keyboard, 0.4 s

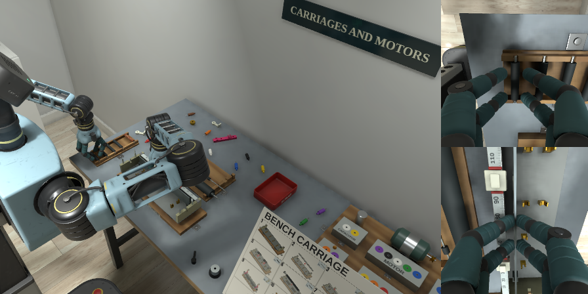R -176 949 918, -2 100 -3, -71 -3 -71, 0, tips 18 -6 131, 19 8 132, -19 8 131, -19 -6 131. L -471 1002 1082, 0 100 0, 71 0 71, 18, tips 19 18 131, 19 -17 131, -19 -17 131, -19 17 131. Base. Camera 1039, 2 66 75, 100 -3 0

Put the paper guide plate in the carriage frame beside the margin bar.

R> d1 r19 w1 q2 z38 thumb -1 -27 -1 index 0 26 -2 middle 0 28 0 ring 0 -26 -1 L> d1 f4 x13 thumb 0 -5 0 index 0 5 0 middle 0 5 0 ring 0 -5 0
